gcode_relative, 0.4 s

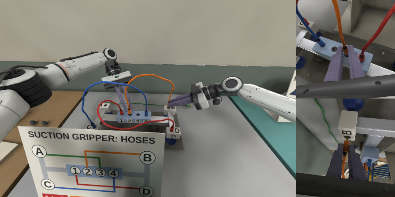R 525 -108 137, 19 78 -59, -98 19 -5, 13. L 462 106 162, -61 -37 -70, -49 87 -4, 13. Base. Head 2 43. Camera 153 3 516, 73 2 -68, 3 -100 0

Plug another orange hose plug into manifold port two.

T1 G91 G1 X-0.3 Y-0.2 Z-7.3 A0.0 B0.0 C0.0 S6.9
T2 G91 G1 X-0.1 Y0.0 Z-6.3 A0.0 B0.0 C0.0 S6.9
